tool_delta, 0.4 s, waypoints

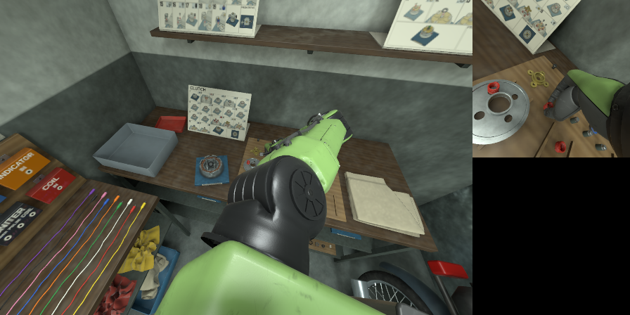R 182 741 578, 0 100 0, -4 0 100, 4, tips 15 34 125, 16 61 126, 7 44 67, -10 41 60. Base. Head -66 52. Camera 783, 0 79 61, 100 0 0

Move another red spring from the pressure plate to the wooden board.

R499500507500500500496t501506498i501494498m500500500r500500500 B500500500
